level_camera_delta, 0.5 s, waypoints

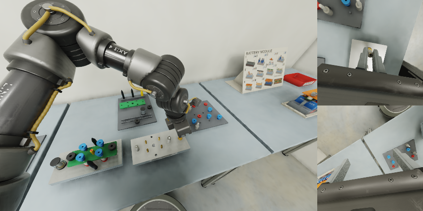R 463 141 198, 0 100 0, -100 0 2, 110. L 100 393 252, 29 95 7, 24 0 -97, 13. Base. Head 1 43. Camera 1353, 0 68 73, 100 0 0

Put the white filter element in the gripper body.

R500500500 L499511501500500500487 B500500499 E499500
